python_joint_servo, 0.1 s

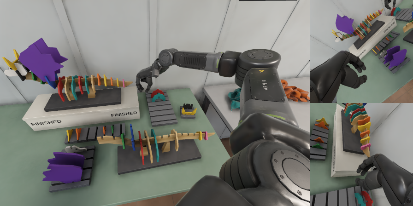R joints 100 68 -109 83 108 -41 -20, 548 -399 962, 5 3 -100, 89 46 5, 13, tips 15 33 125, 24 61 126, 6 61 126, -10 40 66, -22 39 60. L joints 68 55 -40 116 81 -83 12, 447 202 1102, 5 -3 -100, -76 64 -6, 12, tips 15 -33 124, 24 -60 126, 6 -60 125, -10 -40 66, -22 -39 59. Torso joints 312. Base. Head -40 41. Camera 69 -55 1409, 55 -48 -68, -65 -76 2
right.servo_j([1.743, 1.181, -1.901, 1.446, 1.879, -0.711, -0.350])
right.gripper.move(0.013)
right.move_thumb(0.015, 0.033, 0.125)
right.move_index(0.024, 0.061, 0.126)
right.move_middle(0.006, 0.061, 0.126)
right.move_ring(-0.010, 0.040, 0.066)
right.move_little(-0.022, 0.039, 0.060)
left.servo_j([1.194, 0.967, -0.706, 2.023, 1.416, -1.453, 0.217])
left.gripper.move(0.012)
left.move_thumb(0.015, -0.033, 0.124)
left.move_index(0.024, -0.060, 0.126)
left.move_middle(0.006, -0.060, 0.125)
left.move_ring(-0.010, -0.040, 0.066)
left.move_little(-0.022, -0.039, 0.059)
torso.move(0.312)
base.move(0.000, 0.000, 0.000)
head.move(-0.703, 0.724)

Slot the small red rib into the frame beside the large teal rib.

right.servo_j([1.760, 1.190, -1.939, 1.439, 1.751, -0.670, -0.133])
right.move_middle(0.007, 0.061, 0.126)
right.move_ring(-0.010, 0.041, 0.066)
right.move_little(-0.021, 0.039, 0.059)
left.move_index(0.024, -0.060, 0.125)
left.move_middle(0.006, -0.061, 0.125)
left.move_ring(-0.011, -0.040, 0.066)
left.move_little(-0.021, -0.039, 0.060)
base.move(0.000, 0.000, 0.001)
head.move(-0.701, 0.724)
